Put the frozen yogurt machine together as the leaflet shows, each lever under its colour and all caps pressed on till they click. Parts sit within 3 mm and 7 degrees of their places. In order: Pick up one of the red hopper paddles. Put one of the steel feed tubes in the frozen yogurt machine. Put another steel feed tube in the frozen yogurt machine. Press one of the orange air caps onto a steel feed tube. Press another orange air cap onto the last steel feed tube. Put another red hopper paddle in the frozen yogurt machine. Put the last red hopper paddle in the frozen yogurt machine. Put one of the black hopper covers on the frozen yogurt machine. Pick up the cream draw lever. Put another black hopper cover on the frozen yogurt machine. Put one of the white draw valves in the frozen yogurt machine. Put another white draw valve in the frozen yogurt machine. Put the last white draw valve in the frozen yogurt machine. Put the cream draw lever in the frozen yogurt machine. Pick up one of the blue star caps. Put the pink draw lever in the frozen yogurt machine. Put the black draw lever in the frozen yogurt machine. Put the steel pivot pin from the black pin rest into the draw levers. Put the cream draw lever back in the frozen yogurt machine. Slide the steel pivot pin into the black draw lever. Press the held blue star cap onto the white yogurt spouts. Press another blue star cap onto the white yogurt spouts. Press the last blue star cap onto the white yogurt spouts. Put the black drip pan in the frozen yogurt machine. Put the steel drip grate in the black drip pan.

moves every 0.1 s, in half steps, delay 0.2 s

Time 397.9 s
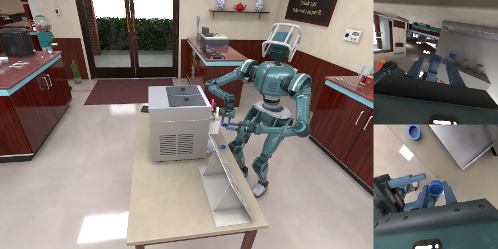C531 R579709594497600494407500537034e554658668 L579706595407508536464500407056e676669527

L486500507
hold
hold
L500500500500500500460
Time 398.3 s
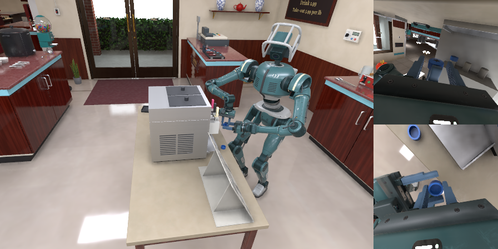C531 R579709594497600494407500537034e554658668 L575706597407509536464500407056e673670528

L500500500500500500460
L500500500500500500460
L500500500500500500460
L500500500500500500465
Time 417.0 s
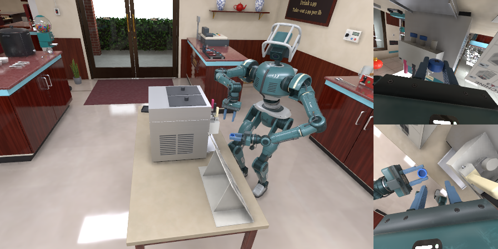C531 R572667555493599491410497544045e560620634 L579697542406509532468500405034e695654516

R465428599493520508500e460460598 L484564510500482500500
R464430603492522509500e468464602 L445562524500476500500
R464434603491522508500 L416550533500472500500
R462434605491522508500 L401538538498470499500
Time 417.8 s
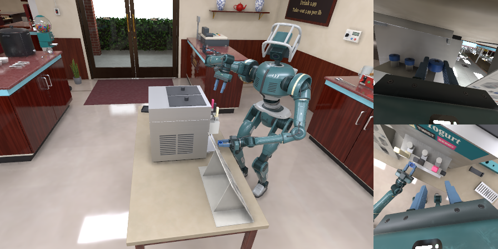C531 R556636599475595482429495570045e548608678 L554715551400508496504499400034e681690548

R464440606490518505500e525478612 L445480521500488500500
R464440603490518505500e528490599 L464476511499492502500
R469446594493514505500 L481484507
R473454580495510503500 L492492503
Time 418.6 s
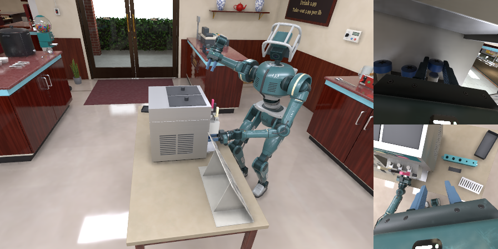C531 R543614636465591476444500583045e557607712 L541710556401508485515500401034e669692560

hold
hold
R501500498
hold
hold
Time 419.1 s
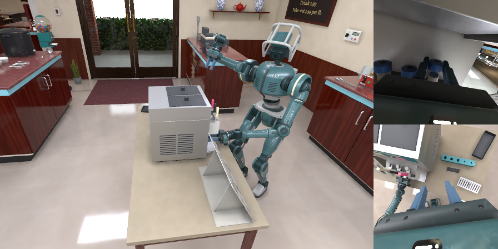C531 R542614637465591476444500583045e557607712 L541710556401508485515500401034e669692560

hold
L500498500
L498494499
L497490497
L497490497
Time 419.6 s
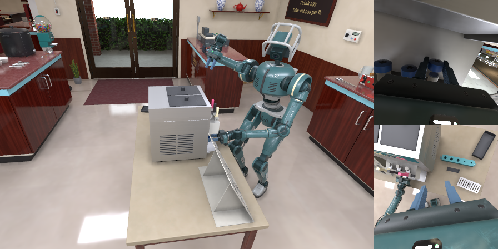C531 R542614637465591476444500583045e557607712 L541710556401508485515500401034e669692559

L497490497
L497488497
L498490499501498498500
L500490500
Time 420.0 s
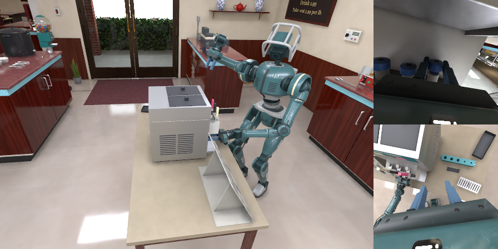C531 R542614637465591476444500583045e557607712 L540708556401508485515500401034e668691557

L500488500
L500490500
L500490500
L500488500
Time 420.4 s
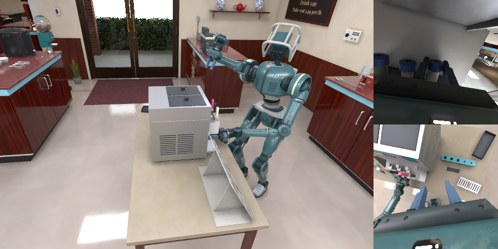C531 R542614637465591476444500583045e557607712 L540705556402509485515501401034e668690555

L500488500
L498490499
L498488499
L498486499
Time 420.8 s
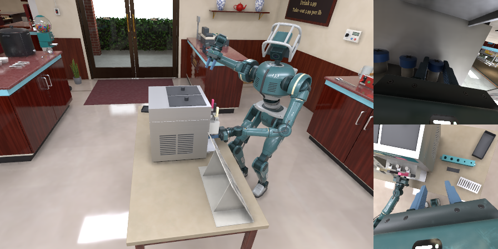C531 R542614637465591476444500583045e557607712 L540703556402509485515501401034e668689553

L498482499
L498478499
L498478499
L498478499499500504500
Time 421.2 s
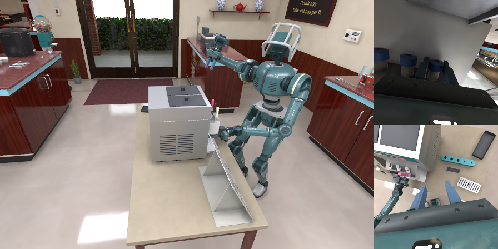C531 R542614637465591476444500583045e557607712 L540703556402510485515501401034e668687551

hold
hold
L498488499
L498496499499500504514
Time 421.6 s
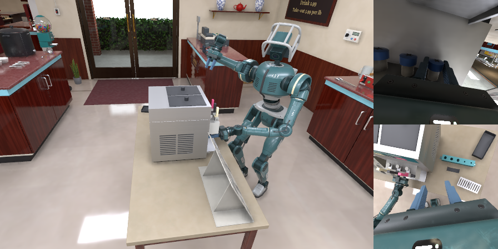C531 R542614637465591476444500583045e557607712 L540703556402511485515500401034e668687550

L498498499499500504512
hold
hold
R499502502 L503502503
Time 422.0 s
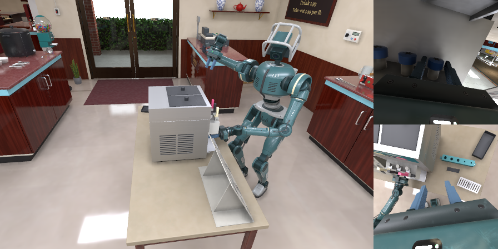C531 R542614637465591476444500583045e557607712 L540702555402508485515500401046e668688552

R494512510 L516502503
R485526521500496500500 L530504505
R473550537500492500500 L550506506
R463572552499490502479 L563504504
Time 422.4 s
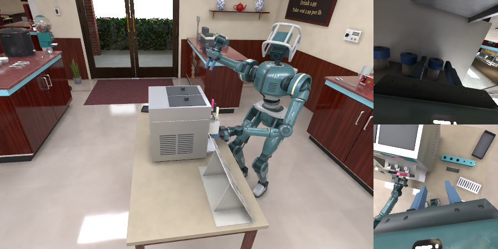C531 R540616640465591476443500582045e558609715 L543702556401508485515500401046e671689551

R458588561497486500500 L567502484
R458596564497482500500 L567492460500498500500
R455598564497482500500 L570466447501496498500
R455598564497480503500 L571440445501496498500
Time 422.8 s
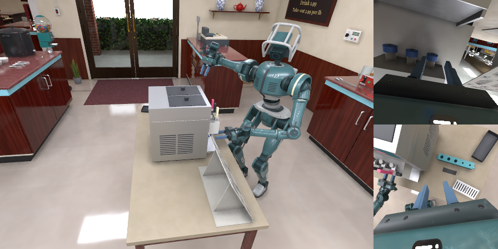C531 R531635652468590471435501576027e569621732 L557702552402509484516500401046e685689545

R455600564497478503500e568526553 L567418447501496498500
R458600564496478502500e559522538 L560406452500494497500
R456600563495478503500e546514529 L552400458500494497500
R456600563495478503500e535508520 L550396461500494500500
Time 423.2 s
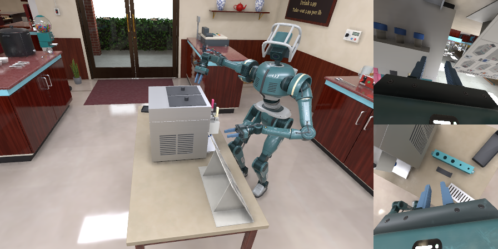C531 R521657666472589464424502565024e583627743 L573686542402510481519500402046e698677530

R456602563496478505500e524508512 L547394464500494500500
R458600561495478506500 L544392464501494498500
R458600561496480505500 L543390466501494498500
R458600561496480505500 L542390467500494497500
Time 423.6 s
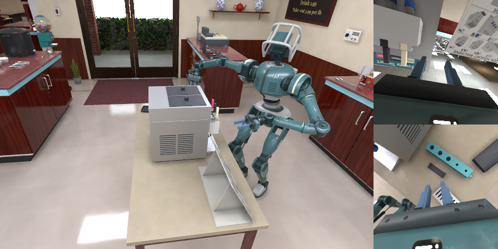C531 R512679680476586456414502551024e588628746 L583663534403512477523501403046e707660520

R456600560495482503500 L540390469500494497500
R457598558495484503500 L539390470501494498500
R462586550496488505500 L542388470501494498500
R469568542499490504500 L545390470
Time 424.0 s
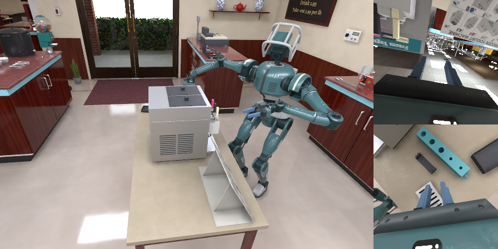C531 R502702693480584450408502539024e580628742 L593639527405513473528500404046e714643515

R477544530499494504500 L545396470500496500500
R486528519500496503500 L546400471501496498500
R492514509 L546418474
L542442476500498500500
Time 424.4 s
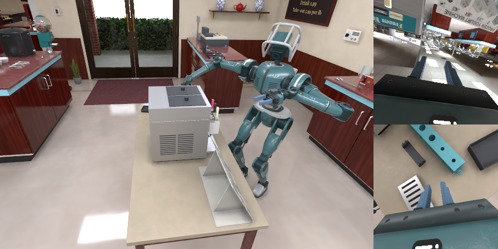C531 R497713701481583448406500535024e572628735 L603616521406515470531500405046e723630516

L534472479
L525494487
L514502493
hold
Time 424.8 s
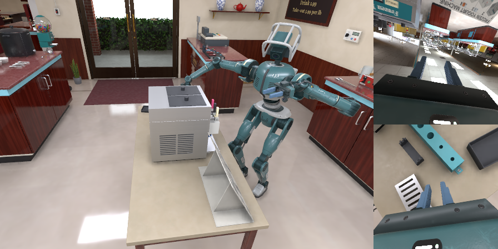C531 R496713701481583448406500534024e571628735 L610609517406515469532500405046e731626519

L500502500
hold
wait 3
R503502500 L497502500
hold
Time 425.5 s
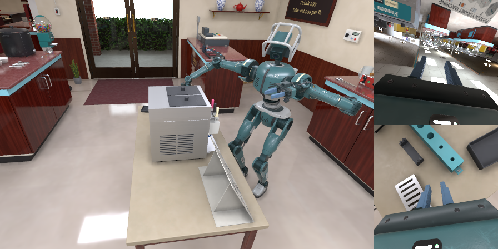C531 R496713701481583448406500534024e571628735 L611609517406515469531500405046e732626520

hold
hold
B500499501
B499495503
B498490507
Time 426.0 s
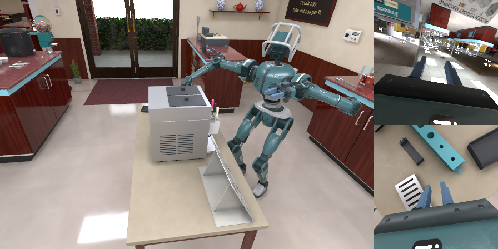C531 R497713701481583448406500534024e572628735 L611609517406515469532500405046e732626520

B497484511
B495479514
B494475517
B494472520
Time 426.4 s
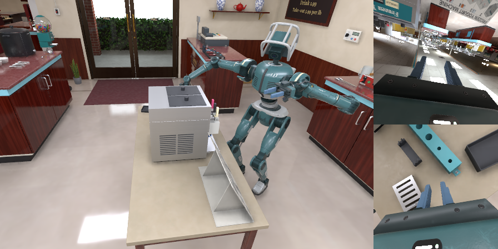C531 R492713701482583448405500531024e566628738 L612610521407515466534500406046e733626528

B494469523
B493466524
B492464525
B492464526
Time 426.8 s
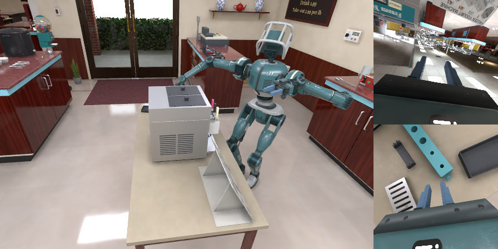C531 R482713701486583446403500525024e553628743 L613610529410515460541500409046e734626544

B492464526
B493465525
B493466524
B493468522
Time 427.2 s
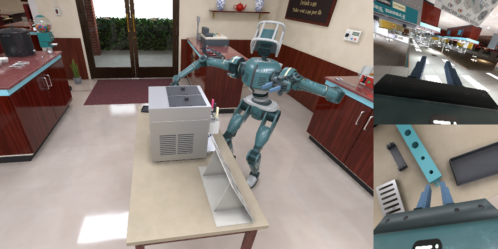C531 R470713701490583445401500517024e538628748 L615609540413515453548500412046e734626564

L501500498 B494472520
B495476517
B495480514
B496484511
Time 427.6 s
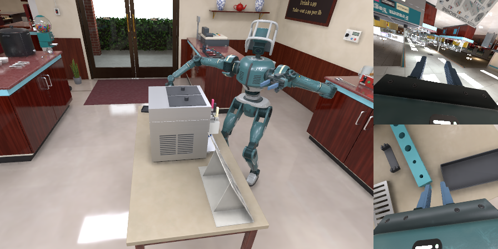C531 R461714700494583445401500511024e526628751 L615609548416515447553500415046e733626580

B497489508
B499495504
hold
hold
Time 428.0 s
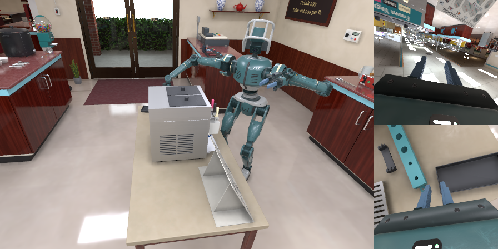C531 R457714700495583445400500509024e521628752 L615609552418515445555500417046e732626586

hold
hold
R496512499
R493528496
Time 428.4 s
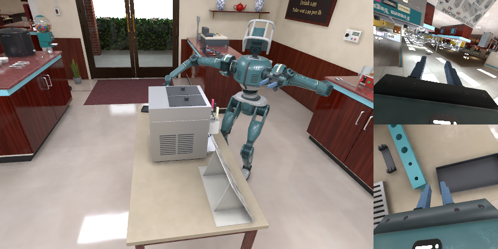C531 R457714699495583445400500509024e521628752 L616609551418515445555500417046e732626586

R491546495
R491556495502502501500
R495554496
R498544499
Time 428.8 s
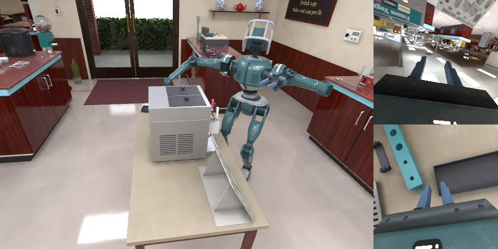C531 R456723698495583445400499509024e517631745 L616609551418515445555500417046e732626586

R499534502
R499524502
R500514500
hold
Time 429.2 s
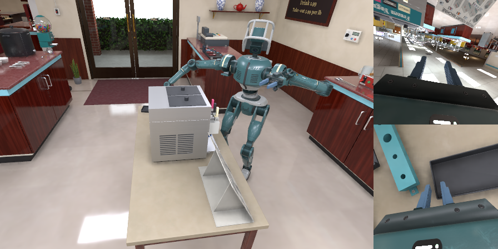C531 R456731698494583445400500509024e516638742 L616609551418515445555500417046e732626586

hold
R500500500500500500476
hold
hold
hold
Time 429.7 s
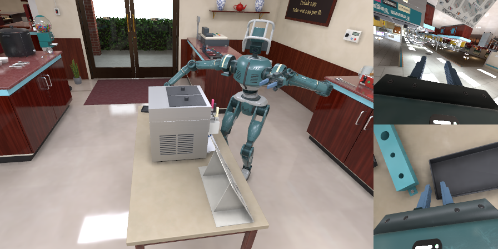C531 R456731698494583445400500510023e516638742 L616609551418515445555500417046e732626586

hold
hold
hold
hold
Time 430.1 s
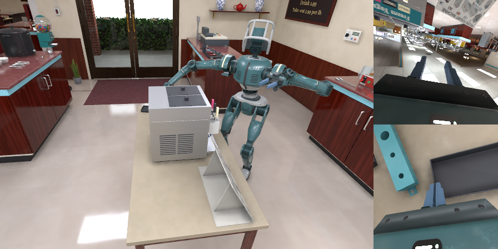C531 R456731698494583445400500510002e516638742 L616609551418515445555500417046e732626586

R500484500
R501466498
R513450491500502500500
R532446478500504500500
R558446460502506501500
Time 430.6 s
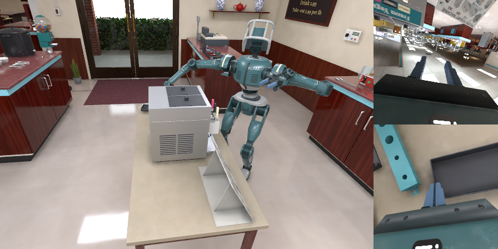C531 R457725697494584445401500510002e518634746 L615609551418515445555500417046e732626586

R580450445502510501500
R592458434500512500500
R596468429501512498500
R591478431501512498500
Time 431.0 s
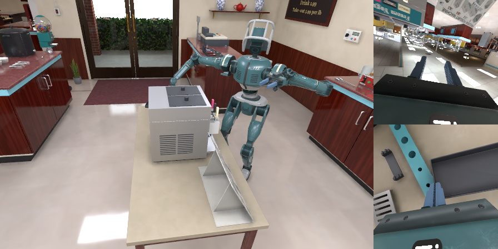C531 R473714686490584447402499518002e525625758 L616609551418515445555500417046e732626586

R585486436500512500500
R582492439501514498500
R583494437501514498500
R583494434500516500500
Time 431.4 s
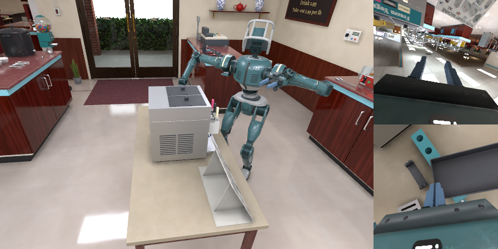C531 R492711672486585449404500527002e526624759 L616609551418515445555500417046e732626586

R587498430500516500500
R591498425500518503500
R592500424500520503500
R594502422499520502500
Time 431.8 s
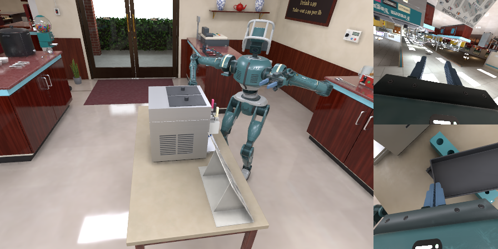C531 R512710657480585452408500538002e520629751 L616609551418515445555500417046e732626586

R594504422497520500500
R594506422497520500500
R592506421499518502500
R593508420499518502500
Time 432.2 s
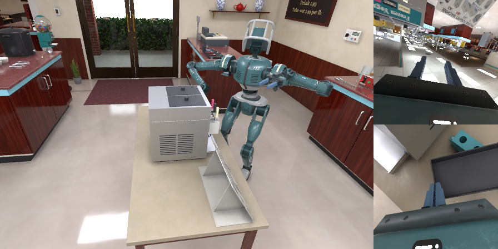C531 R533711640472585455415500552002e514645729 L616609551418515445555500417046e732626586

R592508421499518502500
R592508418499518502500e543568355
R592510415499516502500e555548354
R590508414499514502500e565534363
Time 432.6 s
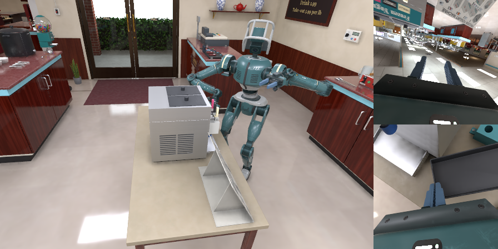C531 R554713623466584459423500564002e519662699 L616609551418515445555500417046e732626586

R589508413499514502500e578532377
R587508411499514502500e587526390
R583506410497512500500e594518401
R576504412497510500500e592506415
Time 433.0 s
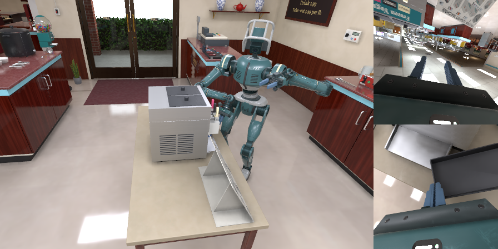C531 R573715604460584463431499573002e536670671 L616609551418515445555500417046e732626586

R561502423499508502500e580498432
R543498434499506502500e564492447
R526498451
R513496469497500500500
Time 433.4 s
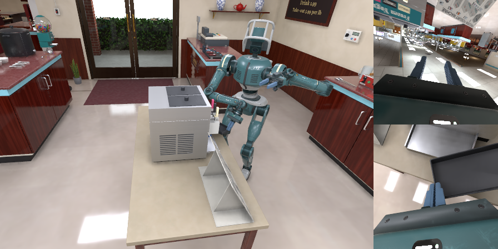C531 R586716588457583465436499577002e550670658 L616609551418515445555500417046e732626586

R506498487
R500498497500500500500
R500500500
hold
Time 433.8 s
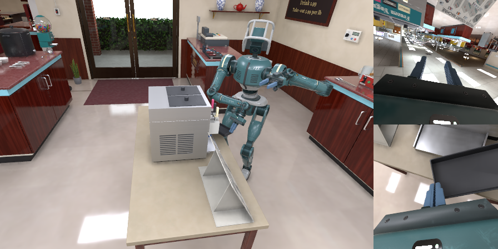C531 R589715583457583464437501578002e557669654 L616609551418515445555500417046e732626586

R500500500502500501500
B501503497
B502507494
B503511490
B503515486
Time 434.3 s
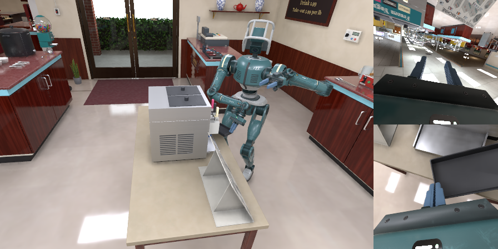C531 R589715583457583465437500578002e557669653 L615609551417515446555500416046e732626586

B504518482
B506522478
B507525475
R500500500 B507528473
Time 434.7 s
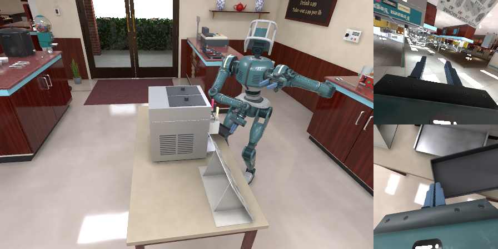C531 R589715580455583467441500580002e560669652 L614609548415515449552500414046e732626577

B508530471
B509533468
B509535466
B509536464
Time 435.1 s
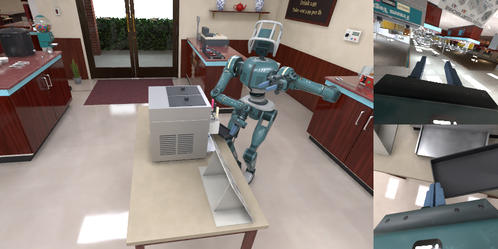C531 R587715574452583471448500586002e566669648 L610609539411515457543500410046e729626555

B510537464
B510538463
B510537463
B510537464
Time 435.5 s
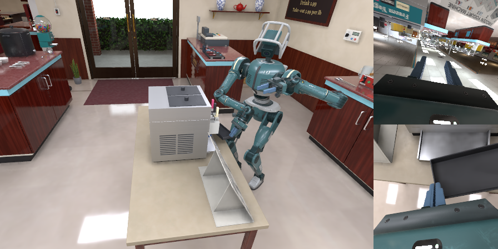C531 R586715567449583477458500591002e573669643 L604609530407515467533500406046e724626532

B510536465
B510535466
B509534467
B508532469
